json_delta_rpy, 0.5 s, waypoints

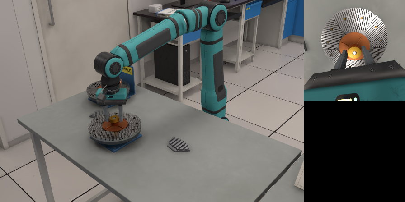R 639 -157 91, 0 0 -100, 52 -86 0, 44. Camera 1467 632 753, -72 -52 -46, -57 82 -4

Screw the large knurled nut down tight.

{"arm": {"position": {"x": -0.1, "y": 0.0, "z": 0.0}, "rotation": {"roll": 0.3, "pitch": 0.1, "yaw": 69.0}}}
